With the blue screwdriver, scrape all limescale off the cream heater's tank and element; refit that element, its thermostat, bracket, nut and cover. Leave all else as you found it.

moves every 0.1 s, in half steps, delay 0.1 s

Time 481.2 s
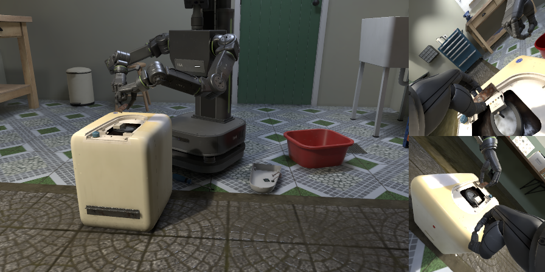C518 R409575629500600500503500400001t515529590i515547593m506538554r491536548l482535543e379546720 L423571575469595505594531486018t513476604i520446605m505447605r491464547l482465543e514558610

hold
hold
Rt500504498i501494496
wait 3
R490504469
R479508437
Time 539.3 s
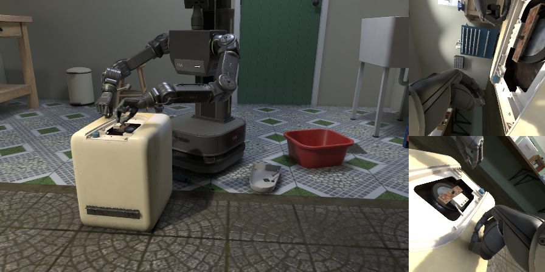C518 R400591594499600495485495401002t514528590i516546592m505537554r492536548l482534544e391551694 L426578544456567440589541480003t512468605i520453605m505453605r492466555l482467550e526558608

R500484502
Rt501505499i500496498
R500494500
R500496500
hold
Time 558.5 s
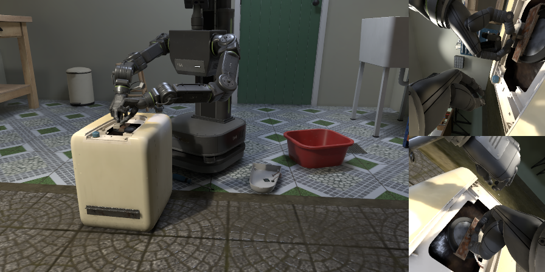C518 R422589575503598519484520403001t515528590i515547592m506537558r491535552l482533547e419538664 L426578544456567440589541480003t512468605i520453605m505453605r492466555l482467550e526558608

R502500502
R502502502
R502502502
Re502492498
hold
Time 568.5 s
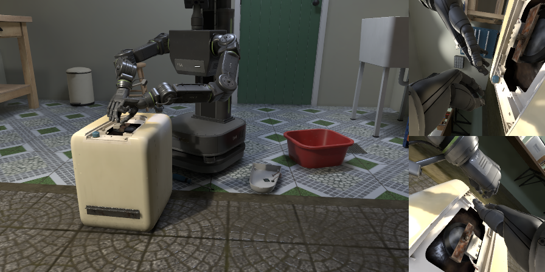C518 R422583575500600500484500401026t553583564i521616586m503626589r486616588l466592581e406535671 L426578544456567440589541480003t512468605i520453605m505453605r492466555l482467550e526558608

Rt496483510i492458522m499445516r502461516l502489506
Rt487471512i493434520m501419490r504428498l510453510
Rt476462504i498437508m502431466r506425468l514435487
Rt475466496i500460499m505462459r504454457l512448468
Rt482477496m503491478r503485469l509476466
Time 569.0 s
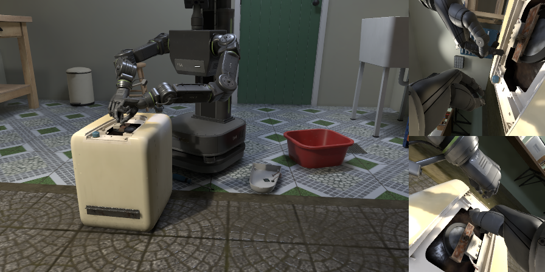C518 R422583575500600500484500401000t537561574i514559608m503546588r489548589l472556585e406535671 L426578544456567440589541480003t512468605i520453605m505453605r492466555l482467550e526558608

Rt491490497m500498494l504497482
Rt496497498i500497499m500500497r500499495
R502502498494500501500t499499499
R503508492484498502500t499499499m500500497
R505512489473498505500t499499499
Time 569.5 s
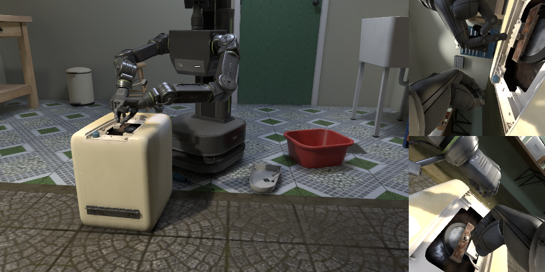C518 R422583575500600500484500401000t520538569i514540605m505537564r492533556l481533550e405535671 L426578544456567440589541480003t512468605i520453605m505453605r492466555l482467550e526558608

R508516485467498506500
R508520487469498505500t499500498
R507526491477498503500
R504526498
R507518507
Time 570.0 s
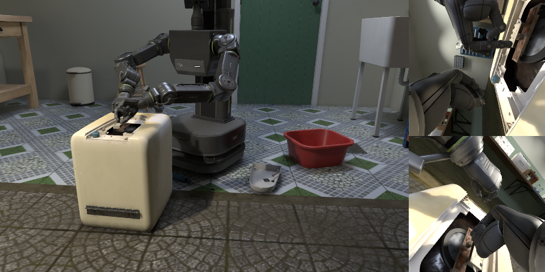C518 R423587572497598482485482403000t518537568i515539604m505537562r491533556l482533550e404540674 L426578544456567440589541480003t512468605i520453605m505453605r492466555l482467550e526558608

R504510515e491504509
R498504518498500500500
R490500515
R482498512
R479498506
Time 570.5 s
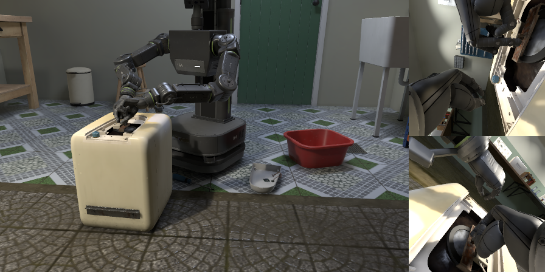C518 R423589573497598479486479403000t518537568i515539604m505537562r491533556l482533550e402542676 L426578544456567440589541480003t512468605i520453605m505453605r492466555l482467550e526558608

R478498501i500501500
R483500494
R493500489i500501500
R506498487i500501500
R519498488i500501500
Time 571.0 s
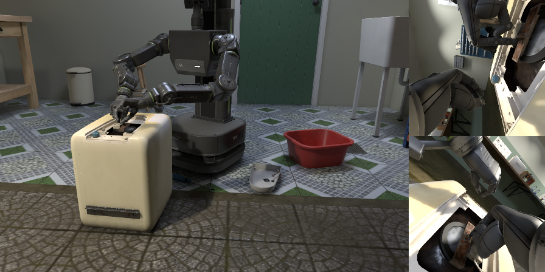C518 R420590573497598479486479403000t518537568i515538604m505537562r491533556l482533550e402542676 L426578544456567440589541480003t512468605i520453605m505453605r492466555l482467550e526558608

R527496495
R524498505i500501500
R515498512i500501500
R502500516
R490500515i500501500
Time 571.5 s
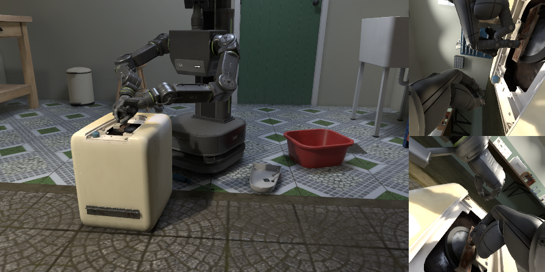C518 R424589572497598479486479403000t518536568i515537604m505537562r491533556l482533550e403542675 L426578544456567440589541480003t512468605i520453605m505453605r492466555l482467550e526558608

R482500512
R479498506i500501500
R478498501
R480500496i499501500
R491502489i499501500
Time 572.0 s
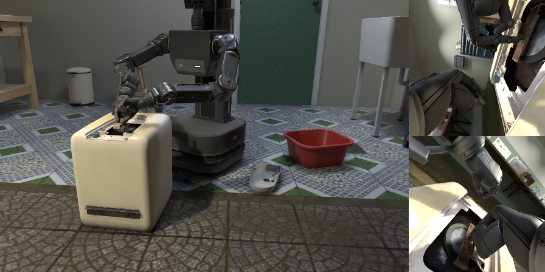C518 R422589574497598479486479403000t518536568i515538604m505537562r491533556l482533550e401542676 L427578544456567440589541480003t512468605i520453605m505453605r492466555l482467550e526558608

R506500487
R519500488
R527498495i500501500
R524498505
R515498512i500501500
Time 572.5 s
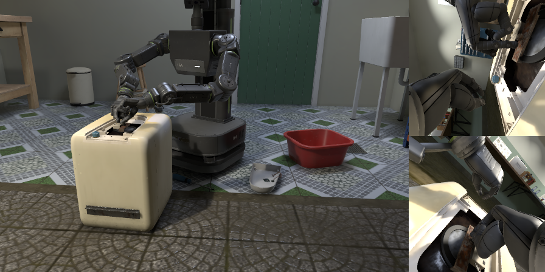C518 R422590572497598479486479403000t518536568i515537604m505537562r491533556l482533550e404542675 L426578544456567440589541480003t512468605i520453605m505453605r492466555l482467550e526558608

R502498516i500501500
R490498515
R482498512
R479498506
R478500501e494490501
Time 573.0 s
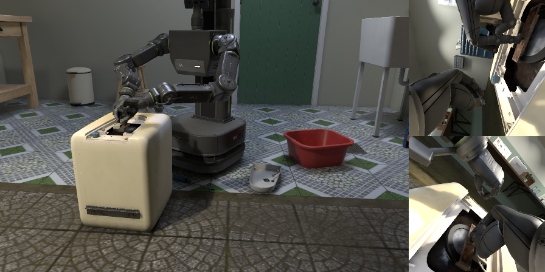C518 R423589574497598479486479403000t518536568i515537604m505537562r491533556l482533550e402543676 L426578544456567440589541480003t512468605i520453605m505453605r492466555l482467550e526558608

R480502496
R489502489i499501500
R499500488
R503498490
Ri500501500
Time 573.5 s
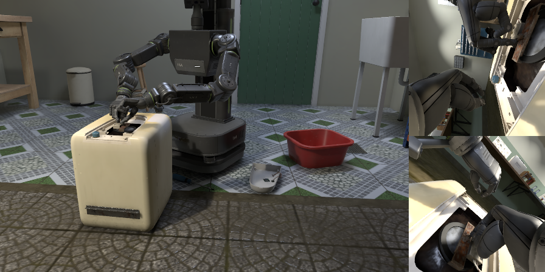C518 R420590573497598479486479403000t518536568i515537604m505537562r491533556l482533550e402541676 L426578544456567440589541480003t512468605i520453605m505453605r492466555l482467550e526558608

hold
Ri500501500
Ri500501500
hold
R506498501
R516498498
R524498501
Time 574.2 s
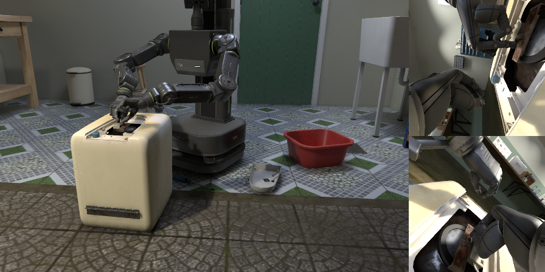C518 R421589572497598479486479403000t518536568i515537603m505537562r491533556l482533550e403541675 L426578544456567440589541480003t512468605i520453605m505453605r492466555l482467550e526558608

R523500507
R515500514
R502500516
R490498515
R482498512
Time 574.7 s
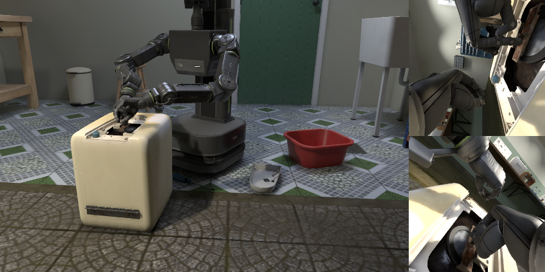C518 R424590573497598479486479403000t518536568i515537603m505537562r491533556l482533550e403542675 L426578544456567440589541480003t512468605i520453605m505453605r492466555l482467550e526558608

R479498506
R478500501
R480502496i500501500
R491502491i499501500
R506500487
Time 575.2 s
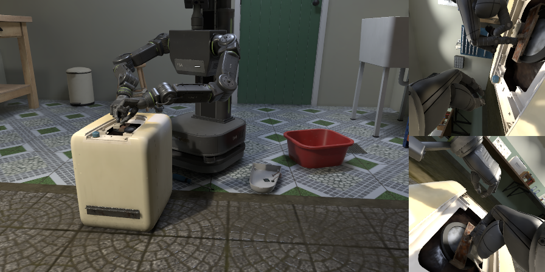C518 R420589573497598479486479403000t518536568i515538604m505537562r491533556l482533550e401542676 L426578544456567440589541480003t512468605i520453605m505453605r492466555l482467550e526558608

R519498488i499502501
R527498493i500501500
R524498505i500502501
R515498512
R502498516
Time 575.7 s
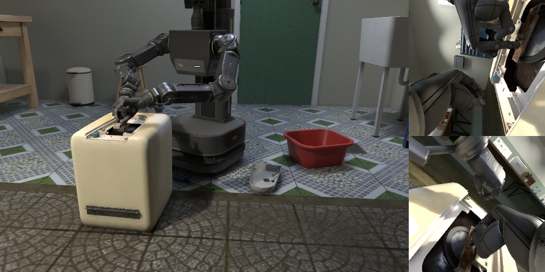C518 R423590572497598479486479403000t518536568i515538604m505537562r491533556l482533550e404542675 L426578544456567440589541480003t512468605i520453605m505453605r492466555l482467550e526558608

R490498515i499502501
R482500512
R479498506
R480498500
R483498494
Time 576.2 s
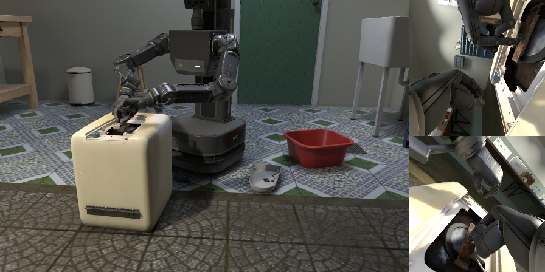C518 R422590574497598479486479403000t518537568i514541605m505537562r491533556l482533550e402542676 L427578544456567440589541480003t512468605i520453605m505453605r492466555l482467550e526558608

R493498489
R506498487
R519498488
R527498495
R524500505
